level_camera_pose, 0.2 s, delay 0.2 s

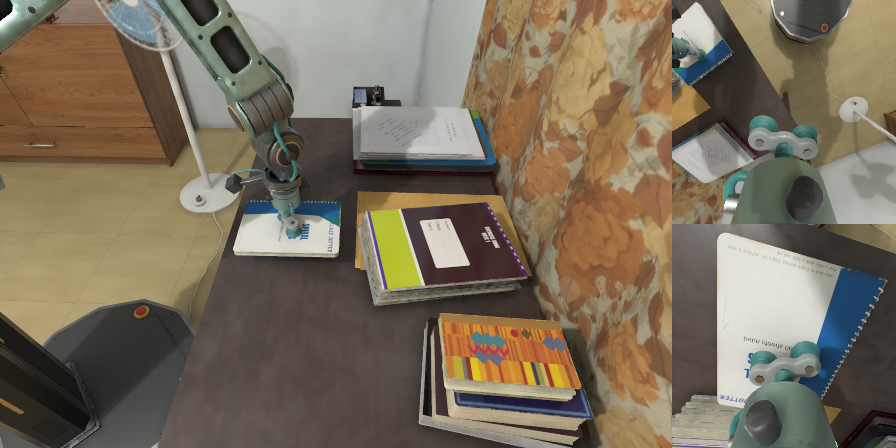R -101 540 529, 0 100 0, -44 0 90, 0. L -275 257 771, 0 100 0, -67 0 74, 40. Camera 590, -1 71 70, 100 2 0
R475635382500600500456500590000 L431564443500600500433500574040

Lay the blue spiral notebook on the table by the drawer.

R474642382501600500457500590000
